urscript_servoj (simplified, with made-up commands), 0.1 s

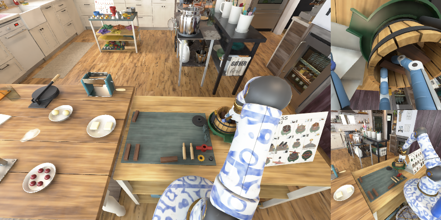R joints 22 41 -4 96 -9 28 -13, 557 -259 108, 19 -21 -96, 98 -6 20, 90, tips 0 -117 122, 22 10 148, -17 4 147. Torso joints 572. Base. Camera 19 153 796, 68 1 -74, 2 -100 0
servoj([0.3767, 0.7180, -0.0717, 1.6813, -0.1493, 0.4856, -0.2209])
rq_move(93)
set_thumb([0.000, -0.117, 0.122])
set_index([0.022, 0.010, 0.148])
set_middle([-0.017, 0.004, 0.147])
set_torso([0.572])
set_base([0.000, 0.000, 0.0000])

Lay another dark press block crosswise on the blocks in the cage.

rq_move(84)
set_thumb([0.000, -0.118, 0.122])
set_index([0.023, 0.012, 0.147])
set_middle([-0.021, 0.013, 0.147])
set_base([0.000, 0.000, 0.0002])
